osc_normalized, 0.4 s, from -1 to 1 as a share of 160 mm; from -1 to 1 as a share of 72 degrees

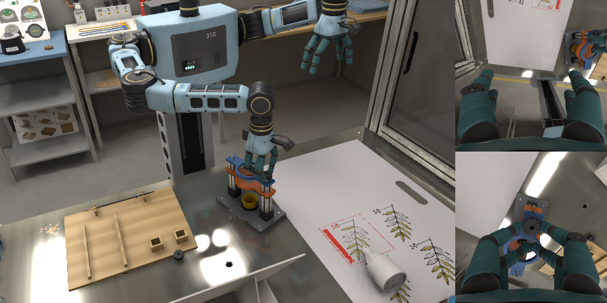R 549 -43 176, 0 1 -100, 45 -89 -1, 21, tips 19 -18 131, 19 20 131, -19 6 127, -19 -6 127. L 481 216 406, 0 0 -100, 0 -100 0, 112, tips 19 66 131, 19 -66 131, -19 -66 131, -19 66 131. Base. Camera 1202 -488 794, -73 38 -57, 49 87 -4

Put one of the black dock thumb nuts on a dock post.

[-0.003, 0.019, -0.016, -0.001, 0.001, -0.160, 0.89, 0.000, 0.000, 0.000, 0.000, 0.000, 0.000, 0.000, 0.000, 0.000, 0.000, 0.000, 0.000, 0.000, 0.000, 0.000, 0.000, 0.000, 0.000, -1.00, 0.000, 0.000, 0.000, 0.000, 0.000, 0.000, 0.000, 0.000, 0.000, 0.000, 0.000, 0.000, 0.000, 0.000, 0.000]
